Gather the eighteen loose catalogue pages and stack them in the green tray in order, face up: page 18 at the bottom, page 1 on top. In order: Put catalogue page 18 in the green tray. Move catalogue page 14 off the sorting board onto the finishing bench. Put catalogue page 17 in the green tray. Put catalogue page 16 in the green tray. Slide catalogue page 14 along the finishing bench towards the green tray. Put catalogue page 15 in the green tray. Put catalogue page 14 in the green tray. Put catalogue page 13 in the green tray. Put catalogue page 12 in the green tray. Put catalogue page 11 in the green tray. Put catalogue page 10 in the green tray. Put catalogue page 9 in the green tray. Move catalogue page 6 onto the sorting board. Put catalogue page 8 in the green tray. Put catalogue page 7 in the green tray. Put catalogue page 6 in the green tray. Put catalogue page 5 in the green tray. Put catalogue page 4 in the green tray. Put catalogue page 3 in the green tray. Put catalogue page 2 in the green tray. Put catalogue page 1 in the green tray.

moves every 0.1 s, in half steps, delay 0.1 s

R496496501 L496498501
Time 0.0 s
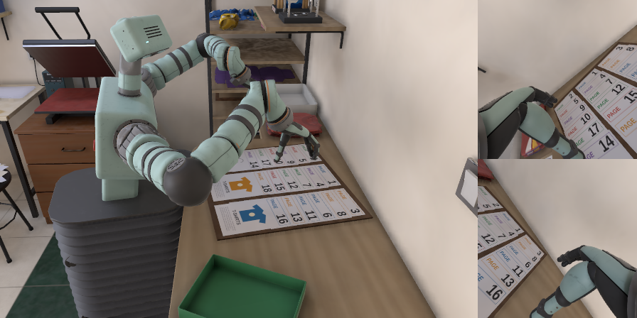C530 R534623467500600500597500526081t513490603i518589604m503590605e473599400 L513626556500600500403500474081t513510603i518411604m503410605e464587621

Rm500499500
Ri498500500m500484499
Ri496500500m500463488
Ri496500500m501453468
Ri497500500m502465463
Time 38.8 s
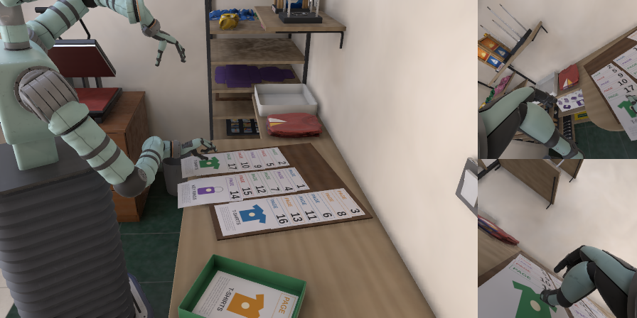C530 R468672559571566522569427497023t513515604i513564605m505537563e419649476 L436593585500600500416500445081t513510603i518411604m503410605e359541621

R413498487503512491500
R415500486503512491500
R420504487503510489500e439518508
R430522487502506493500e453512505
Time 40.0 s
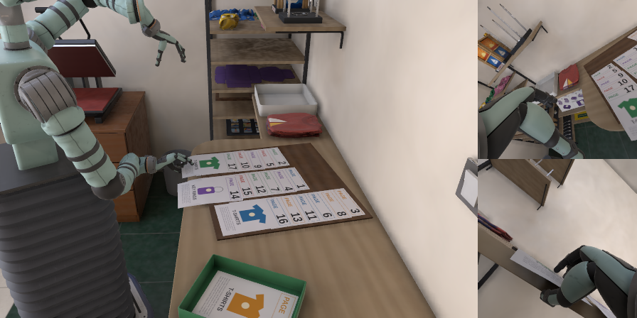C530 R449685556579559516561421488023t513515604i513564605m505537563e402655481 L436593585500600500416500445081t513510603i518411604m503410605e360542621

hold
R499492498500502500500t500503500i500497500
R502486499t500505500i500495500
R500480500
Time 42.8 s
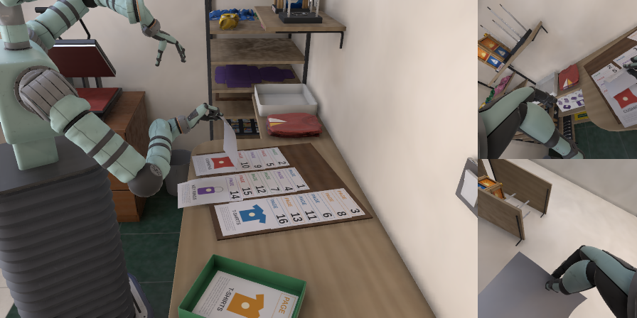C530 R482628545586535538541409492000t512531606i514542605m505537558e436636455 L436593585500600500416500445081t513510603i518411604m503410605e359542621

R522468377501504497500
R522476377499506498500
R522480377499506498500
R522482375500508500500
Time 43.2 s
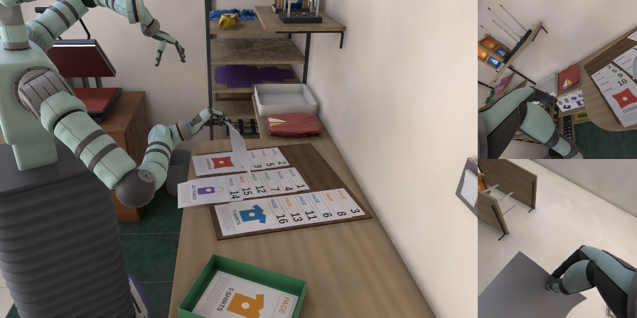C530 R487623521587534536540409491000t512531606i514542605m505537558e436627436 L436593585500600500416500445081t513510603i518411604m503410605e359541621

R522484375502508499500
R521488373502508499500e477400417
R521490373500510500500e475394430
R521492373499512498500e474396447
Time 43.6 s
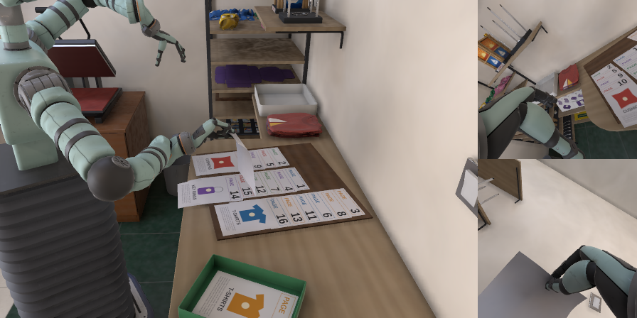C530 R492620493588534533540409489000t512531606i514542605m505537558e432606414 L436593585500600500416500445081t513510603i518411604m503410605e359542621

R521496373499512498500e477394463
R520496375501518502500
R518498376501528504500
R515498386499534504500
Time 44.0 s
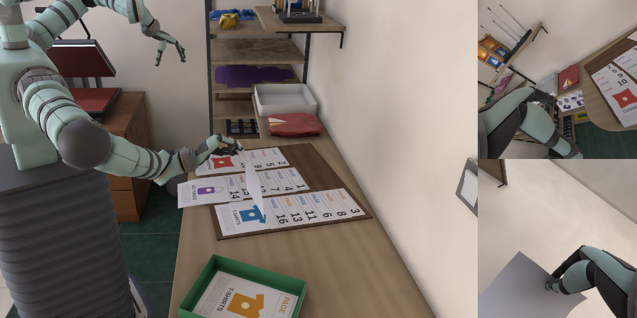C530 R497619465591535523539409485000t512531606i514542605m505537558e427582405 L436593585500600500416500445081t513510603i518411604m503410605e359541621

R512498397500536506500
R510498404500538506500
R510496408500538506500
R510498408501538508500
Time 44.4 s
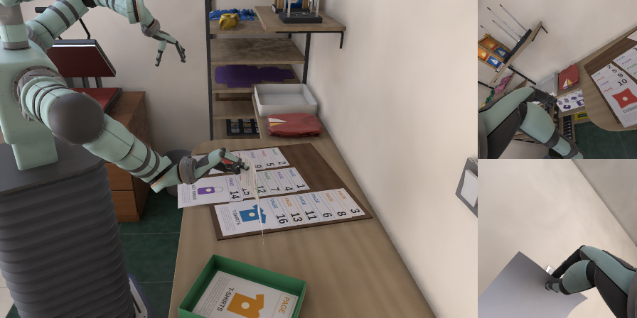C530 R501619442592540500539411475000t512531606i514542605m505537558e426570406 L436593585500600500416500445081t513510603i518411604m503410605e359541621

R510498404501538508500
R515498392500538506500
R517500385500534506500
R519502384499524504500
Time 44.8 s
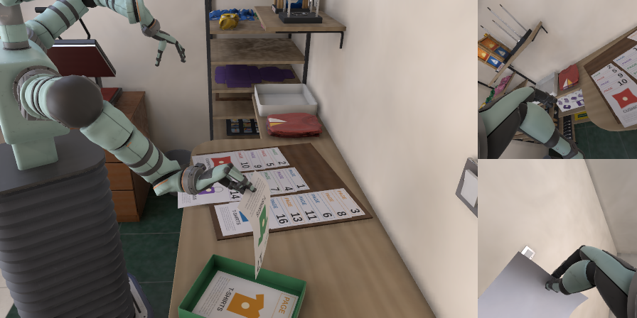C530 R504620420586545477536414465000t512531606i514542605m505537558e425563408 L436593585500600500416500445081t513510603i518411604m503410605e359541621

R521502392499514503500
R524510408
R524516427
R513510458
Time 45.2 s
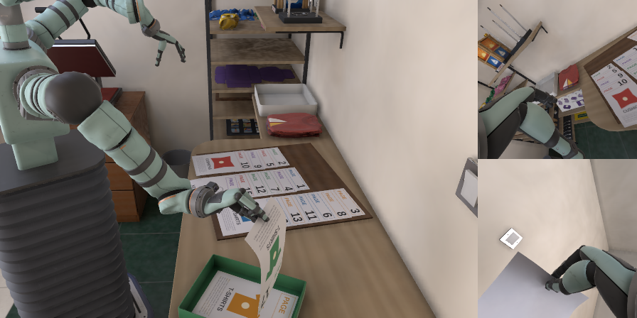C530 R510622398583547470535414462000t512531606i514542605m505537558e425561408 L436593585500600500416500445081t513510603i518411604m503410605e359541621

R501502485
hold
hold
hold
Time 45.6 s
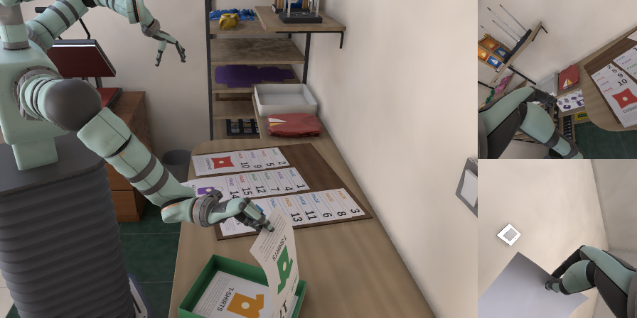C530 R511623395583547469535414462000t512531606i514542605m505537558e425564407 L436593585500600500416500445081t513510603i518411604m503410605e359541621

hold
hold
hold
hold
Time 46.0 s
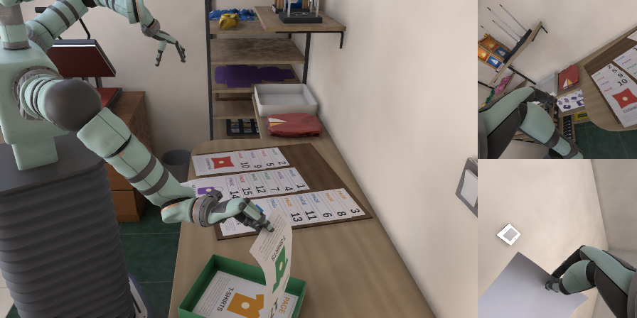C530 R511623394583547469535414462000t512531606i514542605m505537558e425564407 L436593585500600500416500445081t513510603i518411604m503410605e359541621

hold
hold
R492544501
R480586504
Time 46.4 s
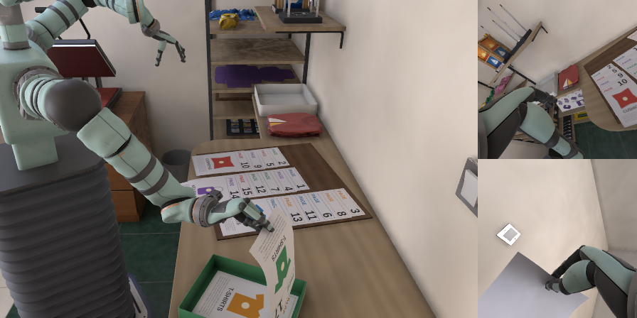C530 R511624395583547469535414462000t512531606i514542605m505537558e425564407 L436593585500600500416500445081t513510603i518411604m503410605e359541621

R453574516
R425546529500498500500
R415538535501496502500
R416542534502498506500
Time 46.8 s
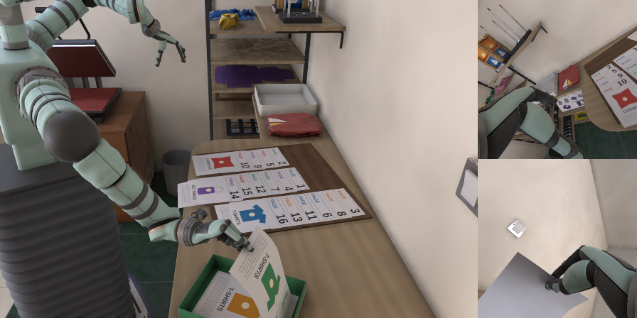C530 R500640399583547470535414462000t512531606i514542605m505537558e423577403 L436593584500600500416500445081t513510603i518411604m503410605e359541621

R428554530504498511500
R442568523506498517500
R465580514509498522500
R481584506511498526500
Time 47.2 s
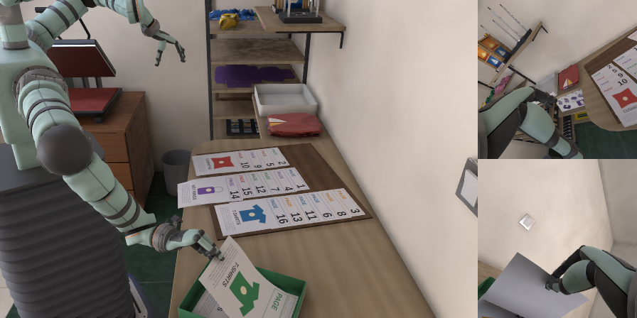C530 R485657405577559474546421459000t512531606i514543605m505537558e419586400 L436593585500600500416500445081t513510603i518411604m503410605e359541621

R492568503508498523500
R499546503506500517500
R498522501
hold
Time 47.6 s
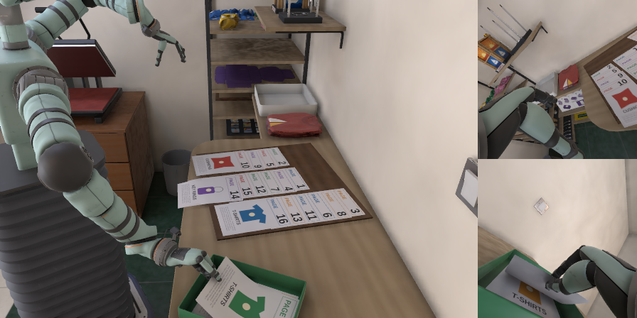C530 R485669405568569477556430456000t512532606i514543605m505537558e418592400 L436593585500600500416500445081t513510603i518411604m503410605e359541621

R498496501
R498496501
Rt501508498
R496494501t501502499i500501500m500500501
R491490503t500492499i499512501m500500503
R464484512t500485499i498521501m500500504
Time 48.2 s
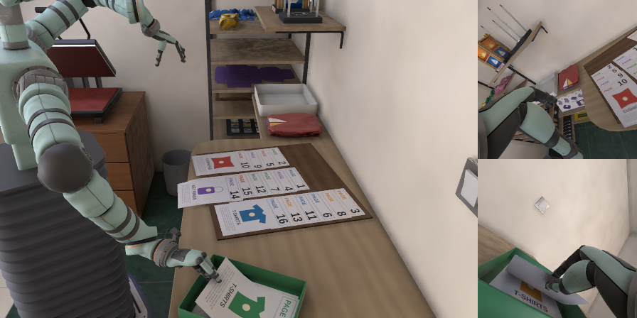C530 R484669406568569477556430456000t512531606i514543605m505537558e418591400 L436593585500600500416500445081t513510603i518411604m503410605e359541621

R439480525t500484499i498522500
R442476547500500500500t500489500
R462478563500498500500t500495500i500505499e505502503
R505484572498490494500i500501499
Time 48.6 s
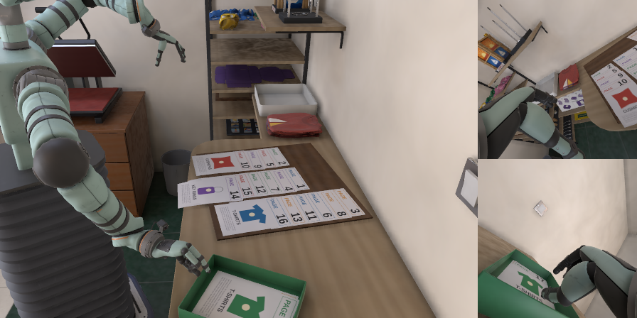C530 R474665413568569477556430456022t512516605i512564606m505537562e418589399 L436593585500600500416500445081t513510603i518411604m503410605e359542621

R546492575496482489500
R567494581497478486500
R573494585497476486500
R574490589498472488500
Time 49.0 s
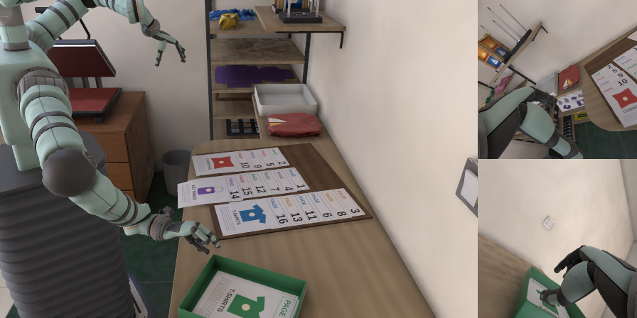C530 R482664428575564483556426464023t512515605i513564605m505537562e419596401 L436593585500600500416500445081t513510603i518411604m503410605e360542621

R575490591499472492500
R576492591500472494500
R576494591501472497500e536528539
R578496590501472502500e540524544
